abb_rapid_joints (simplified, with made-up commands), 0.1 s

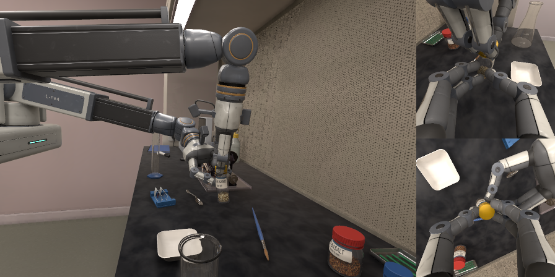R joints 2 96 249 12 -98 -80, 708 -141 154, -4 21 -98, 18 96 20, 17, tips 0 -18 145, 12 15 147, -12 17 146. L joints -8 79 168 67 -58 -2, 705 -116 108, 34 -84 -42, -94 -34 -7, 3, tips 0 7 141, 12 -17 145, -12 -9 144. Torso joints 701. Camera 627 -588 268, 11 99 -12, 99 -10 5
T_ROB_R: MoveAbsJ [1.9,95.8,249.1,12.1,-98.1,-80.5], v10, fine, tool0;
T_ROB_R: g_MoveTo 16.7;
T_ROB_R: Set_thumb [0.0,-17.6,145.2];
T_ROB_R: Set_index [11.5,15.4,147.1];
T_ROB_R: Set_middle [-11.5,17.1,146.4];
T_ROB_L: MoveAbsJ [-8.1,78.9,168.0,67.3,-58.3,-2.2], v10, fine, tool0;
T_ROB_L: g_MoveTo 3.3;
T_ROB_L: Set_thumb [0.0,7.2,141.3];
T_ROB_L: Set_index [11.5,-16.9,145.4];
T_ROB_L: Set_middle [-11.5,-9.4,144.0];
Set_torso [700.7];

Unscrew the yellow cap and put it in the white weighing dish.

T_ROB_R: MoveAbsJ [1.9,95.9,248.9,12.7,-97.8,-104.6], v30, fine, tool0;
T_ROB_R: g_MoveTo 2.1;
T_ROB_R: Set_thumb [0.0,-0.1,138.3];
T_ROB_R: Set_index [11.5,1.8,141.9];
T_ROB_R: Set_middle [-11.5,4.2,141.4];
T_ROB_L: MoveAbsJ [-8.2,78.9,169.2,67.3,-58.4,-2.2], v50, fine, tool0;
T_ROB_L: g_MoveTo 0.0;
T_ROB_L: Set_thumb [0.0,7.2,142.3];
T_ROB_L: Set_index [11.5,-10.9,144.4];
T_ROB_L: Set_middle [-11.5,-10.4,144.0];
